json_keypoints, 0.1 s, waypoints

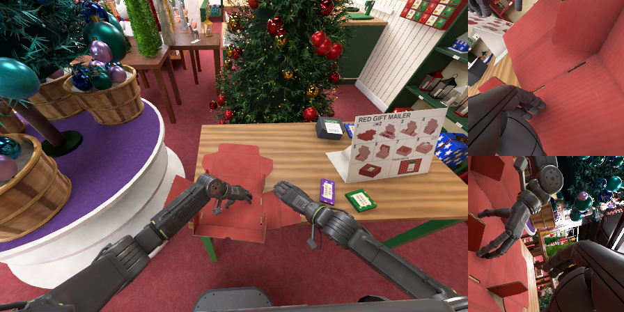R 417 -194 135, 66 1 -75, 45 80 41, 58, tips 13 5 105, 17 76 106, 3 76 105, -11 77 102, -23 76 91. L 454 -39 13, 2 -2 -100, -21 98 -2, 81, tips 13 9 103, 18 -89 104, 3 -90 105, -11 -90 102, -23 -88 86. Base. Head -3 49. Camera 127 -5 687, 66 -3 -75, -5 -100 0
{"right": {"points": [337.8, -195.9, 224.5, 399.7, -225.7, 118.5, 434.8, -163.2, 150.5], "thumb": [12.9, 4.8, 104.8], "index": [17.4, 76.1, 105.6], "middle": [3.4, 75.7, 105.2], "ring": [-10.5, 76.9, 102.4], "little": [-23.3, 75.6, 91.3]}, "left": {"points": [451.5, -36.3, 132.8, 442.9, 10.2, 11.6, 464.3, -88.0, 14.0], "thumb": [12.7, 8.8, 102.5], "index": [18.1, -89.2, 103.9], "middle": [3.1, -90.0, 104.8], "ring": [-10.5, -89.8, 102.3], "little": [-23.3, -87.9, 85.7]}, "base": [0.0, 0.0, 0.000], "head": [-0.048, 0.850]}

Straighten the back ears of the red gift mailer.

{"right": {"points": [377.9, -177.9, 218.1, 437.2, -211.2, 113.9, 466.7, -156.0, 133.8], "thumb": [13.0, 12.9, 104.8], "index": [17.4, 69.6, 105.7], "middle": [3.4, 67.0, 105.1], "ring": [-10.5, 69.5, 102.3], "little": [-23.3, 69.4, 92.0]}, "left": {"points": [449.8, -35.0, 122.8, 442.2, 7.2, 1.8, 460.8, -82.3, 3.9], "thumb": [11.1, 5.8, 103.5], "index": [19.3, -90.1, 104.1], "middle": [4.2, -83.0, 106.8], "ring": [-10.5, -89.9, 102.3], "little": [-23.2, -88.0, 85.7]}, "base": [-0.2, 0.2, 0.000]}
